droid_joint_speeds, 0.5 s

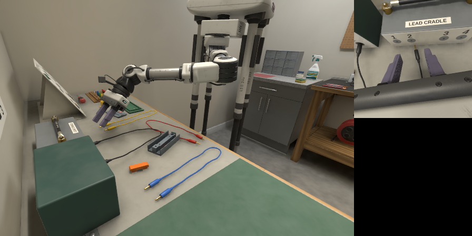R joints -31 86 97 103 139 66 -73, 865 -207 92, 71 -14 -69, -19 -98 0, 46. Torso joints 676. Base. Camera 1231 335 372, -80 -45 -40, -51 86 3

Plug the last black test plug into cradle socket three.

[0.15, -0.18, 0.15, -0.30, 0.21, -0.13, -0.11, 0.76, -0.001, 0.000, 0.000, 0.000]
